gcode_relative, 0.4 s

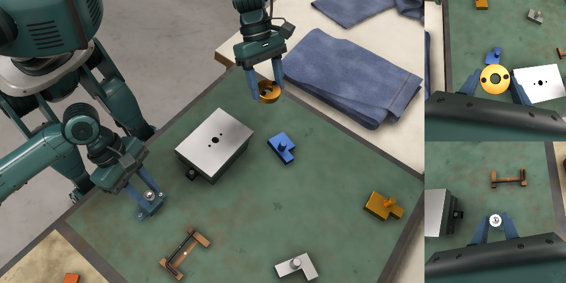R 485 -142 61, 58 11 -81, 19 -98 0, 29. L 537 212 134, 57 -21 -80, -35 -94 0, 60. Base. Camera 739 -323 746, -29 46 -84, 78 62 7

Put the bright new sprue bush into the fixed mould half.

T1 G91 G1 X-0.8 Y-0.1 Z5.8 A0.0 B0.0 C0.0 S0.0
T2 G91 G1 X0.0 Y0.0 Z0.0 A0.0 B0.0 C0.0 S49.6
